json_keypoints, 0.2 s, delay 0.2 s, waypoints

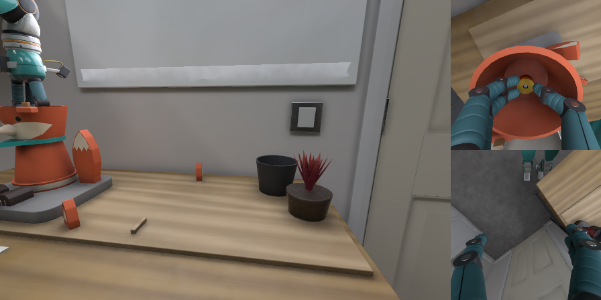R 418 -135 407, 0 0 -100, 0 100 0, 126, tips 0 -75 146, 12 74 147, -12 74 147. L 200 715 183, -2 0 -100, 26 -97 -1, 21, tips 0 20 145, 12 -18 146, -12 -17 146. Base. Head 46 13. Camera 173 67 227, 68 70 -22, 72 -70 0
{"right": {"points": [417.3, -135.2, 527.2, 417.5, -208.2, 407.2, 417.8, -62.1, 407.2], "thumb": [0.0, -74.9, 145.6], "index": [11.5, 73.6, 146.7], "middle": [-11.5, 73.6, 146.7]}, "left": {"points": [201.5, 715.0, 303.1, 204.8, 695.8, 183.0, 194.2, 734.9, 183.3], "thumb": [0.0, 20.1, 144.7], "index": [11.5, -17.8, 145.9], "middle": [-11.5, -17.3, 146.0]}, "base": [0.0, 0.0, 0.000], "head": [0.800, 0.226]}

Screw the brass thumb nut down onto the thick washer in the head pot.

{"right": {"points": [417.9, -135.2, 527.7, 417.8, -208.1, 407.6, 417.9, -62.0, 407.7]}, "left": {"points": [202.0, 715.1, 302.8, 196.3, 703.2, 182.8, 203.0, 728.5, 182.8], "thumb": [0.0, 15.4, 143.2], "index": [11.5, -15.1, 145.1], "middle": [-11.5, -14.5, 145.2]}, "base": [0.1, 0.0, 0.000], "head": [0.798, 0.226]}
